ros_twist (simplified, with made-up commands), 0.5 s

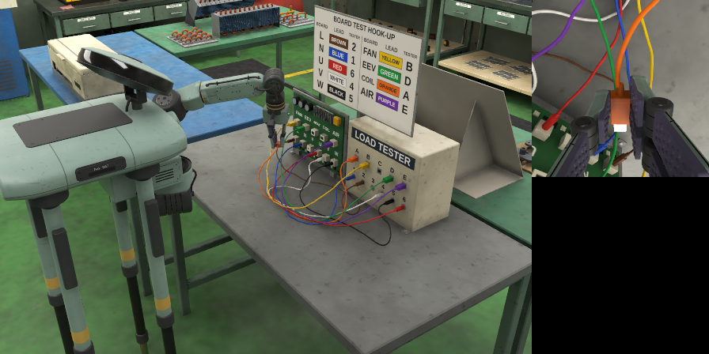R 701 139 1012, 14 13 -98, -66 75 0, 16. Base. Camera -328 -1395 1900, 47 74 -49, 84 -54 -2

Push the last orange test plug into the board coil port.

twist: {linear: {x: 0.169, y: -0.087, z: 0.017}, angular: {x: 0.01, y: 0.00, z: -1.04}}
gripper: {position: 0.000}
cmd_vel: {linear: {x: 0.000, y: 0.000}, angular: {z: 0.000}}
